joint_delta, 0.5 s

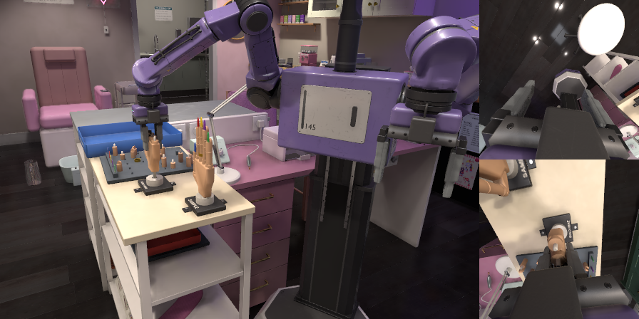R joints 147 -12 -50 117 58 -66 -109, 375 -466 143, 0 0 -100, 86 -51 0, 29. L joints 151 36 34 96 -16 -95 60, 505 248 245, 0 0 -100, 0 -100 0, 94. Torso joints 735. Base. Camera 1115 268 475, -81 -47 -35, -51 86 2

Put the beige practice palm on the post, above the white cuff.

R484512510500504525487472 L497497501497501500500500 B500500500
